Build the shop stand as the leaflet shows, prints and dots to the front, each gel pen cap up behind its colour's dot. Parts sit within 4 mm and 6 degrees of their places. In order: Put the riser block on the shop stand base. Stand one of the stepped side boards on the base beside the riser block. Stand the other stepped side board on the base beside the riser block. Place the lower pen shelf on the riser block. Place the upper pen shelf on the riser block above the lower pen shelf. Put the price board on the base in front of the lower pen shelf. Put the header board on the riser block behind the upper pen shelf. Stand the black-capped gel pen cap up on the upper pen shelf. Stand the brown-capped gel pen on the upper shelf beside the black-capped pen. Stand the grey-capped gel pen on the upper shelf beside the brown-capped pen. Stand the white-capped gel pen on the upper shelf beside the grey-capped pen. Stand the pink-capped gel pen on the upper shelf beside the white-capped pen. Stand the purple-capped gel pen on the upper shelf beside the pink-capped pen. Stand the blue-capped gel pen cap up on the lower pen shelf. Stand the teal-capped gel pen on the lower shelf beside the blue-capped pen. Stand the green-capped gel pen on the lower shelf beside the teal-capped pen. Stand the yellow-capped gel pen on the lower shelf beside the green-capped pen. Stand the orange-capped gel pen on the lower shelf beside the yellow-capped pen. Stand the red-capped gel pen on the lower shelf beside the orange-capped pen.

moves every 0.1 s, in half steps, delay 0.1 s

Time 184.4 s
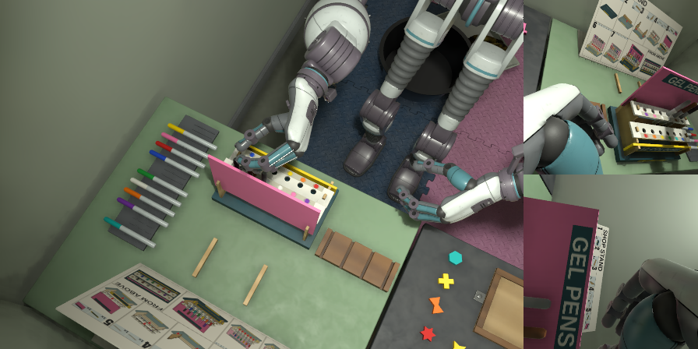C568 R488718355411537474516473405023t522536653i530579655m506579655e554760489 L576746351436547561552468579040t521472653i530412655m506412654e708752409

R440464477494512462500e433486419
R437474471492510461500e453486415
R435492466492508461500e436480436
R430504461490506461500e431476450
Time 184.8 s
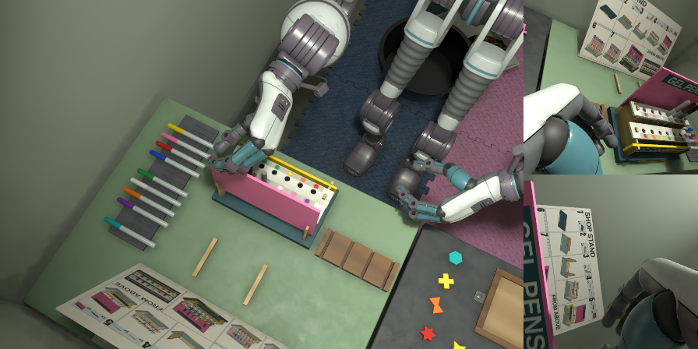C568 R477711351422559478500465406023t522536653i530579655m506579655e541757473 L576746351436547561552468579040t521472653i530412655m506412654e708752409

R428524461490506461500e452480459
R427542466487504460500e480488464
R434560476488504462500
R439576487488504462500
